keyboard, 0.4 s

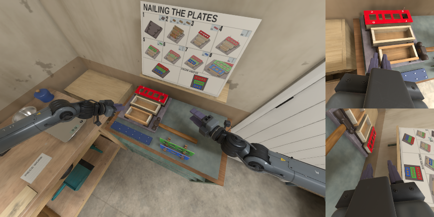R 155 497 273, -56 26 78, -16 -97 21, 45. L -257 584 376, 47 70 53, 74 0 -67, 14. Base. Head 8 58. Camera 728, 0 85 53, 100 0 0

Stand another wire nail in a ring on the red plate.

L> a48 f41 s41 e2
